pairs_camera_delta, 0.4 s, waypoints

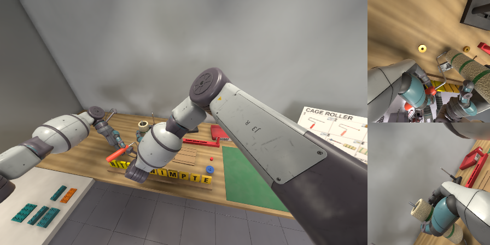R -227 47 719, -56 -48 68, 83 -34 44, 48, tips 23 23 153, 30 92 154, 6 92 155. L -327 140 671, 75 46 -48, 4 -76 -65, 21, tips 22 -36 153, 30 -77 154, 6 -78 154. Base. Camera 1450, 0 -79 -62

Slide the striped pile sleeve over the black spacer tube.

R: position x=+0 y=+2 z=+2 rotation rx=-0.5 ry=+0.1 rz=-0.1 grip=-15 thumb thumb_x=+1 thumb_y=+34 thumb_z=-9 index index_x=-1 index_y=-22 index_z=-5 middle middle_x=+0 middle_y=-12 middle_z=-3 | L: position x=+0 y=+0 z=+0 rotation rx=-0.1 ry=+0.0 rz=+0.0 grip=-15 thumb thumb_x=+5 thumb_y=-32 thumb_z=-12 index index_x=-1 index_y=+21 index_z=-8 middle middle_x=+0 middle_y=+10 middle_z=-4 | base forward=+0 left=+0 turn_left=+0.0
